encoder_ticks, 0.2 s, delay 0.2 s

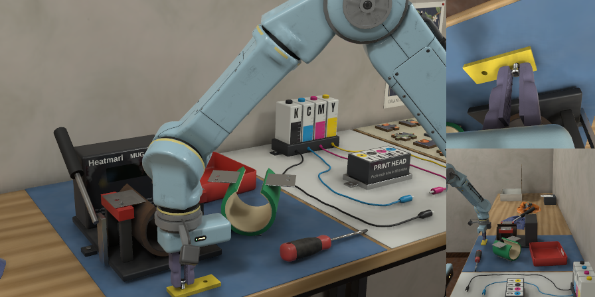R joints -63 34 -8 106 -5 47 42, 332 414 27, 0 0 -100, 7 100 1, 10. Torso joints 416. Camera -409 760 497, 83 -47 -31, -49 -87 0
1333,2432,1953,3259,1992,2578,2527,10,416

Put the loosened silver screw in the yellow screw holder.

1334,2439,1954,3261,1996,2567,2529,0,416
